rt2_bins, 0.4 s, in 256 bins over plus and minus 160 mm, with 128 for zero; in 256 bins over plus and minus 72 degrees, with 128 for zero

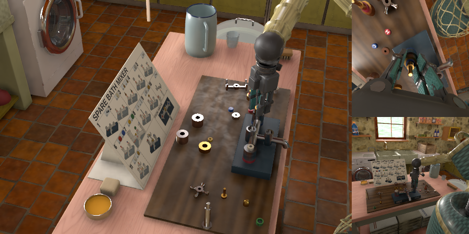R 604 -156 978, 0 0 -100, -54 84 0, 28. Base. Camera 796 1008 1925, 6 -75 -65, -100 -7 0

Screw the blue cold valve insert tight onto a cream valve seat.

0 128 128 128 128 128 48 255 128 128 128
